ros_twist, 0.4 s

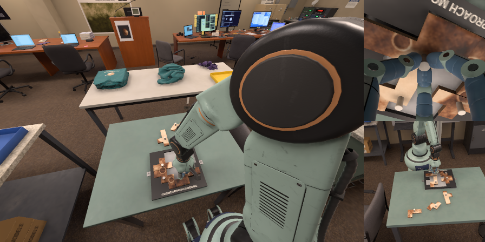R 271 81 51, -4 -1 -100, 25 97 -2, 6, tips 0 -12 146, 10 5 145, -8 5 145. Base. Camera 49 180 663, 65 -26 -71, -37 -93 0

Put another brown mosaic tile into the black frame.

twist: {linear: {x: 0.002, y: 0.001, z: -0.018}, angular: {x: -0.03, y: 0.04, z: -0.05}}
gripper: {position: 0.005}
thumb: {thumb_x: 0.003, thumb_y: 0.003, thumb_z: -0.003}
index: {index_x: 0.000, index_y: 0.000, index_z: 0.000}
middle: {middle_x: -0.002, middle_y: 0.001, middle_z: 0.001}
cmd_vel: {linear: {x: 0.000, y: 0.000}, angular: {z: 0.000}}
